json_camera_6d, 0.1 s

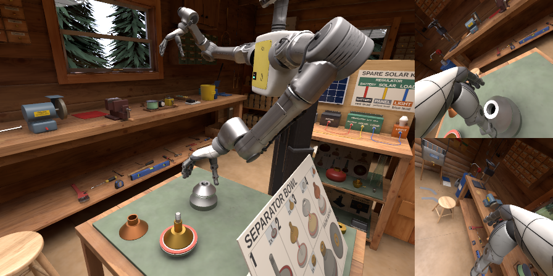R -208 -499 1269, -3 94 33, -99 1 -12, 104, tips 9 -10 133, 25 112 135, 7 113 135, -11 113 131. L -19 146 797, -7 93 35, 92 19 -33, 101, tips 9 7 134, 24 -109 135, 6 -110 135, -11 -110 131. Base. Camera 525, 2 -94 -33
{"right": {"position": [-0.208, -0.499, 1.269], "rotation": [0.120, 0.335, -0.935, -0.992, 0.014, -0.123], "gripper": 0.104, "thumb": [0.009, -0.010, 0.133], "index": [0.025, 0.112, 0.135], "middle": [0.007, 0.113, 0.135], "ring": [-0.011, 0.113, 0.131]}, "left": {"position": [-0.019, 0.146, 0.797], "rotation": [0.377, -0.298, 0.877, 0.924, 0.193, -0.331], "gripper": 0.101, "thumb": [0.009, 0.007, 0.134], "index": [0.024, -0.109, 0.135], "middle": [0.006, -0.110, 0.135], "ring": [-0.011, -0.110, 0.131]}, "base": [0.000, 0.000, 0.000]}

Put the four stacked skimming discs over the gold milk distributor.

{"right": {"position": [-0.208, -0.499, 1.269], "rotation": [0.120, 0.334, -0.935, -0.992, 0.014, -0.122], "gripper": 0.104, "thumb": [0.009, -0.010, 0.133], "index": [0.025, 0.112, 0.135], "middle": [0.007, 0.113, 0.135], "ring": [-0.011, 0.113, 0.131]}, "left": {"position": [-0.017, 0.148, 0.798], "rotation": [0.409, -0.293, 0.864, 0.911, 0.190, -0.366], "gripper": 0.101, "thumb": [0.009, 0.007, 0.134], "index": [0.025, -0.109, 0.135], "middle": [0.006, -0.110, 0.135], "ring": [-0.011, -0.110, 0.131]}, "base": [0.000, 0.000, 0.000]}
